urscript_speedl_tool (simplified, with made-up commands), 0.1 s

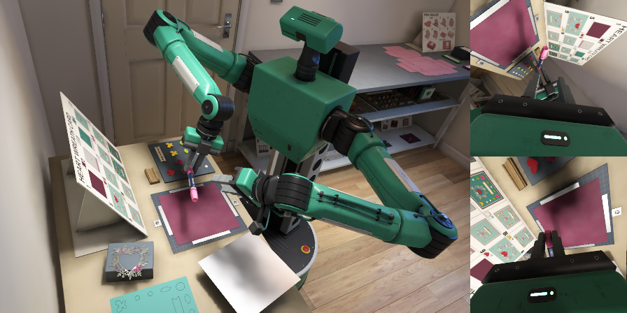R -41 673 775, -28 94 -19, 94 31 14, 15. L 47 589 628, -70 47 54, -63 -76 -16, 38. Base. Camera 1666, 9 62 78, 99 -14 0

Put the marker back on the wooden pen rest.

right: speedl(in_tool([0.019, -0.038, 0.030, -0.15, 0.11, 1.18]), a=5)
right: rq_move(255)
left: speedl(in_tool([0.000, 0.000, 0.000, 0.00, 0.00, 0.00]), a=5)
left: rq_move(167)
set_base([0.000, 0.000, 0.00])
